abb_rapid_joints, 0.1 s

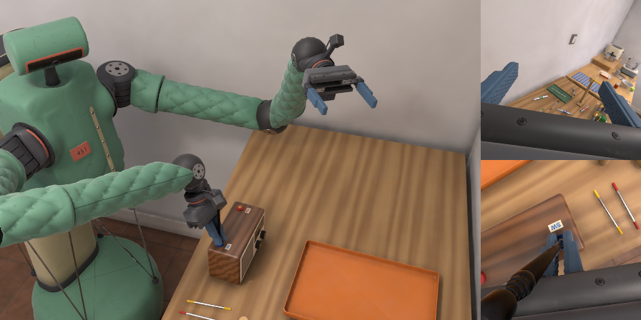R joints 126 41 -119 125 -98 70 89, 696 -131 141, 44 -4 -90, -10 -100 0, 8. L joints 79 20 -32 92 -122 58 14, 937 31 536, 72 -69 -7, -68 -73 7, 110. Torso joints 484. Base. Camera 1190 -929 1171, -37 68 -63, 88 47 0
T_ROB_R: MoveAbsJ [126.1,40.9,-119.2,125.0,-97.5,69.7,88.9], vmax, fine, tool0;
T_ROB_R: g_MoveTo 8.4;
T_ROB_L: MoveAbsJ [78.6,20.5,-31.6,91.9,-122.2,58.5,13.6], vmax, fine, tool0;
T_ROB_L: g_MoveTo 110.0;
Set_torso [484.2];
Set_base [0.0,0.0,0.0];

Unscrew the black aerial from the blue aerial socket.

T_ROB_R: MoveAbsJ [124.9,45.1,-118.2,125.6,-96.5,62.8,67.4], vmax, fine, tool0;
T_ROB_R: g_MoveTo 0.0;
T_ROB_L: MoveAbsJ [78.5,20.5,-31.6,91.9,-122.2,58.4,13.6], vmax, fine, tool0;
Set_base [0.0,0.1,0.0];
